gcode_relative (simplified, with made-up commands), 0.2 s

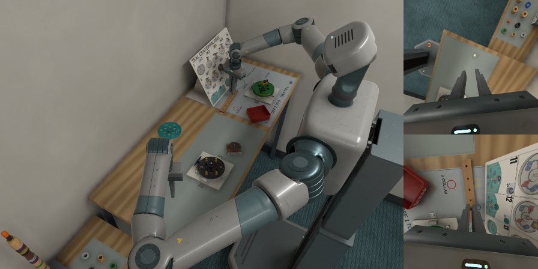R 592 -507 54, 1 0 -100, 98 -22 1, 7. L 485 308 182, 0 0 -100, 87 50 0, 27. Base. Camera 85 754 1139, 33 -59 -73, -87 -49 -1

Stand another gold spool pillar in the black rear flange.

T1 G91 G1 X-10.6 Y51.9 Z18.7 A0.0 B-0.2 C5.8 S0.5
